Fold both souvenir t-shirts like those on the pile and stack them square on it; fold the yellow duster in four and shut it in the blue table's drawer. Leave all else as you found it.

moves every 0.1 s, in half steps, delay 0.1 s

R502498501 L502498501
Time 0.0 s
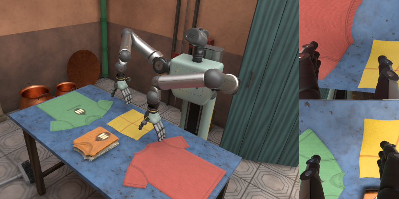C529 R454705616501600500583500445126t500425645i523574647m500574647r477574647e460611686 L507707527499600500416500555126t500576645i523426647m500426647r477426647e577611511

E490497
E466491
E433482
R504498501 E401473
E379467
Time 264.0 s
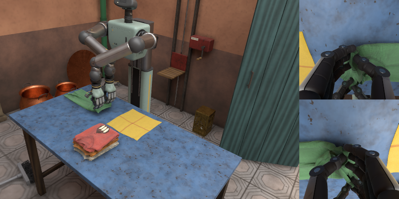C529 R433714621495600494577500437002t500485644i523498645m500504647r477496645e386616673 L416712599500600500423500564002t500517643i523505644m500497647r477502644e479601601

R485474517t500508497e483466507 L485474514
R482474519i500499500e484454508 L482472517
R480472520498500501500 L480474520
R478474521 L478474521498500501500
R478476521 L478476521
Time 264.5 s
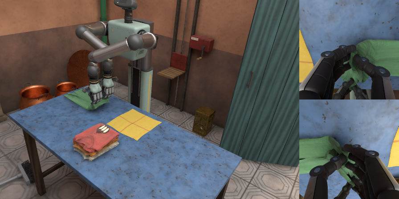C529 R428707625494599492577500436002t500485644i523498644m500504647r477496645e381607675 L411705603499600500423499564002t500517643i523505644m500497647r477502644e477598602

R478478521498500501500e479474511 L477478520
R478478524e484460513 L475480521501500502500
R476478525499500503500 L475478524
R474480526 L473480525
R472482526498500501500 L473482525
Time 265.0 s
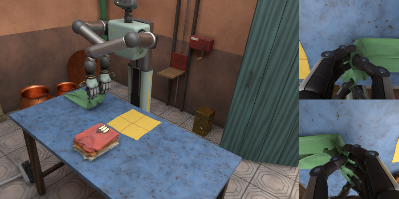C529 R422702631492599491577500436002t500485644i523497644m500504647r477496645e375599679 L404699609498600500423498564002t500517643i523505644m500497647r477502644e473595604

R470484527 L472484526499500503500
R471486529498500501500 L470486527
R473488528 L468488528
R471490529497500502500 L470490527
R469492530 L470492527
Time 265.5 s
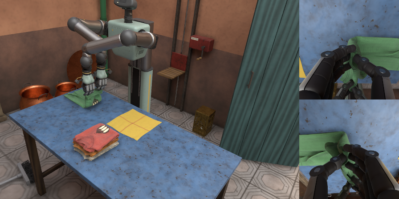C529 R414698637491599489577500436002t500485644i523497644m500504647r477496645e366596684 L396696615497600500423497564002t500517643i523505644m500497647r477502644e467594607

R469494530499500503500 L469494530499500503500
R468494528499500503500e475486521 L469496530
R469496530498500501500 L468496528
R469496530498500501500 L468494528
R471498529498500501500 L470496527501500502500
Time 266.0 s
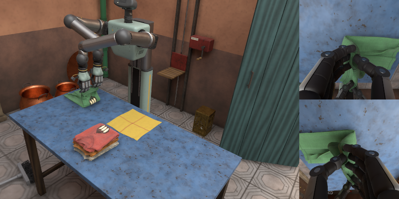C529 R405697645490599488577500436002t500485644i523497644m500504647r477496645e357593690 L387695622495600500423496564002t500517643i523505644m500497647r477502644e459594610

R470500527497500502500 L472500526
R473504528 L472506526499500503500
R474510526499500503500 L472510526
R473514525499500503500 L473512525
R473516525 L473516525
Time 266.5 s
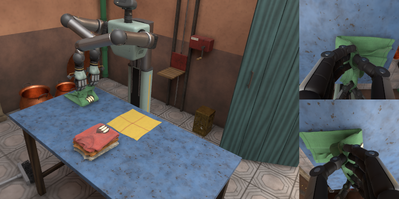C529 R397698652488598486577500436002t500485644i523497644m500504647r477496645e350593696 L379696629494600500423495564002t500517643i523505644m500497647r477502644e451596615

R474518526497500502500 L473516525499500503500
R477518523 L477518523
R478518521 L478518521
R480520520498500501500e485508514 L480520518499500503500
R482522519497500502500e486512512 L482522516
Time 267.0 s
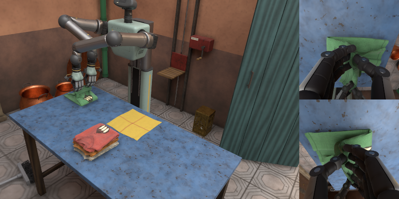C529 R389704658487598484577500436002t500485644i523497644m500504647r477496645e344597701 L372702635493600500423495564002t500517643i523505644m500497647r477502644e444600619

R485522517e486516512 L484524515
R485524517499500503500 L484522515501500502500
R484522515 L485522517
R484520515498500501500e479528519 L485520517
R485518517e480532518 L484518515
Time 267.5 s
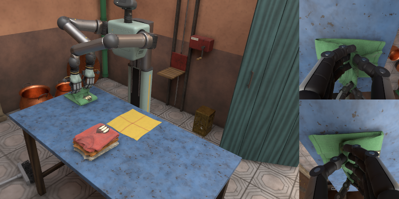C529 R384710662485597482577500437002t500485644i523497644m500504647r477496645e340600704 L367708639492600501423493564002t500517643i523505644m500497647r477502644e439605623

R487514516498500501500e485520514 L484516515
R484514515e487512516 L485514514499500503500
R485512514 L487512516
R487510516 L485510514
R488510515 L487508513
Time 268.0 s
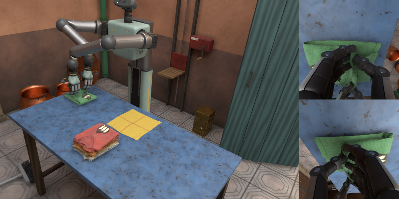C529 R379714666485597481577500437002t500485644i523497644m500504647r477496645e336605709 L362713643491600500423493564002t500517643i523505644m500497647r477502644e434609627

R487510513 L487508513
R489508512 L487508513
R490506511 L490506511t500494498
R492504510 L492504510
R494502506 L496502505500500500500
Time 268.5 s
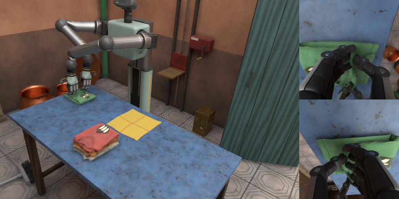C529 R376717669485597481577500437002t500485644i523497644m500504647r477496645e333607714 L358715646491600500423493564002t500517643i523505644m500497647r477502644e431612631

L501500502
R503498501 Lr500501500
hold
hold
hold
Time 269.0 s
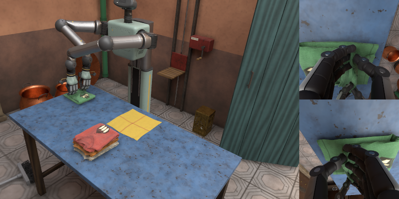C529 R375717670485597482577500437002t500485644i523497644m500504647r477496645e332607715 L357716647491600500423493564002t500517643i523505644m500497647r477503645e430612632

R504498499 Lm500508497
L504498499
hold
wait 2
R503500501t500506498i500502500m500494497r500502500 L503500501t500495499i500497501m500505498r500497501
Rt500497500i500514502m500506499r500514502 L501500502t500503500i500485503m500492500r500486502
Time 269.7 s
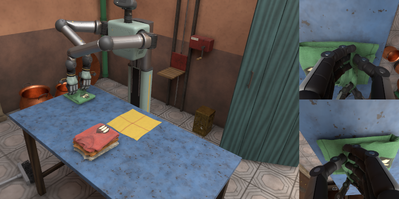C529 R375717670485597482577500437002t500485644i523498644m500504647r477496645e332607714 L358715647491600500423493564002t500517643i523505644m500498647r477503645e430612632

R501500502t500488501i500526502m500517499r500528502 L501500502t500511501i500471503m500479500r500478502
R499500503t500485501i500521501m500521499r500530501 L501500502t500514501i500470501m500475499r500476501
R499500503t500487501i500517501m500520500 L499500503t500511501i500479500m500480499
R499500503i500512500m500512500 L498500504m500489500r500486501
R496498505r500504500 L497500507r500492500
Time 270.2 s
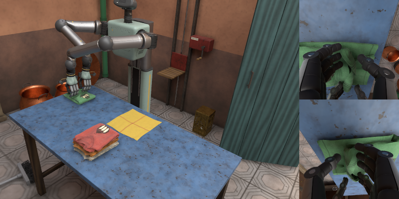C529 R375718670485597482577500437037t500472645i523523646m500526647r477527646e332608715 L357716647491600500423493564037t500529644i523474646m500474646r477478646e430612632

R494498506t500499500 L496498508r500495500
R492498510i500502500 L492498510
R489498512 L489498512
R487496513 L487496513
R489496512 L487496513
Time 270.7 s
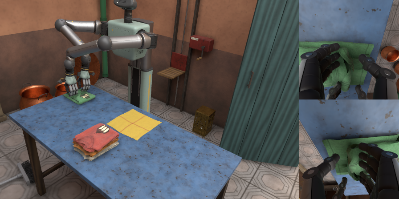C529 R372718672485597482577500436042t500470645i523529646m500529647r477529646e330608718 L354716650491600500423493564042t500530645i523471646m500471647r477472646e427613635

R492496510 L492496510
R494496506 L497496507
R498494504e497494507 L499492503
R501490502e499490503 L503490501
R503486501e501488502 L503484501
